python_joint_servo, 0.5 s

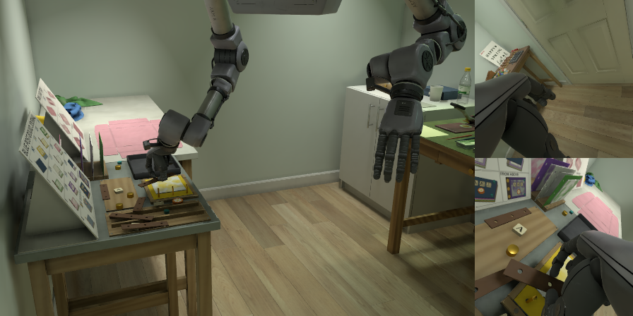R joints -40 1 97 -30 -80 133, 62 -375 55, 1 1 -100, -53 -85 -2, 9, tips 15 28 109, 22 60 110, 5 45 63, -12 42 56, -28 39 51. L joints -55 25 143 -1 -51 26, 217 314 266, 0 0 -100, -100 0 0, 96, tips 15 12 123, 26 -105 124, 5 -106 125, -16 -106 122, -40 -102 103. Torso joints 784. Base. Camera 1147 414 595, -85 -40 -33, -43 90 0
right.servo_j([-0.698, 0.012, 1.699, -0.521, -1.395, 2.329])
right.gripper.move(0.009)
right.move_thumb(0.015, 0.028, 0.109)
right.move_index(0.022, 0.060, 0.110)
right.move_middle(0.005, 0.045, 0.063)
right.move_ring(-0.012, 0.042, 0.056)
right.move_little(-0.028, 0.039, 0.051)
left.servo_j([-0.968, 0.445, 2.498, -0.025, -0.889, 0.460])
left.gripper.move(0.096)
left.move_thumb(0.015, 0.012, 0.123)
left.move_index(0.026, -0.105, 0.124)
left.move_middle(0.005, -0.106, 0.125)
left.move_ring(-0.016, -0.106, 0.122)
left.move_little(-0.040, -0.102, 0.103)
torso.move(0.784)
base.move(0.000, 0.000, 0.000)

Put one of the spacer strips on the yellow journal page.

right.servo_j([-0.661, -0.038, 1.686, -0.384, -1.579, 2.628])
right.gripper.move(0.000)
right.move_thumb(0.016, 0.034, 0.107)
right.move_index(0.021, 0.056, 0.108)
right.move_ring(-0.012, 0.042, 0.057)
right.move_little(-0.027, 0.039, 0.052)
left.servo_j([-0.969, 0.446, 2.498, -0.024, -0.888, 0.461])
